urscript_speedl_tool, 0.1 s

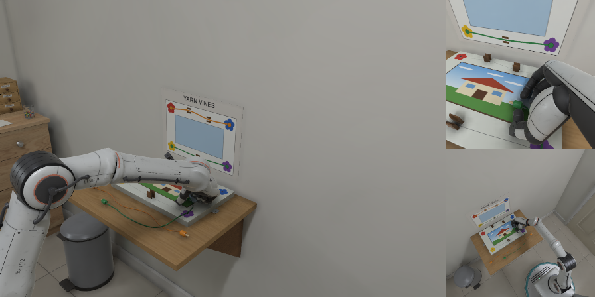R -103 665 1068, -42 85 31, 60 0 80, 14, tips 24 41 155, 25 92 157, 9 62 105, -14 57 94, -31 56 82. Base. Camera 690, 2 39 92, 100 -4 0

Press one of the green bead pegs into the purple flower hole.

speedl(in_tool([0.000, 0.000, 0.000, 0.00, 0.00, 0.00]), a=5)
rq_move(229)
set_thumb([0.000, 0.000, 0.000])
set_index([0.000, 0.000, 0.000])
set_middle([0.000, 0.000, 0.000])
set_ring([0.000, 0.000, 0.000])
set_little([0.000, 0.000, 0.000])
set_base([0.000, 0.000, 0.00])
